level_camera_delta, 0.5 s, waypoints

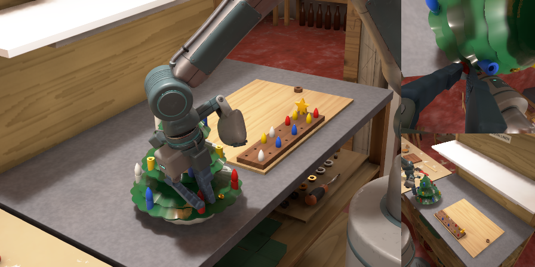R -25 601 926, 20 96 17, 76 -26 59, 12. Camera 690, -3 45 89, 100 6 0

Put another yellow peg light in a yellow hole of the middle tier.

R501492501500500500515
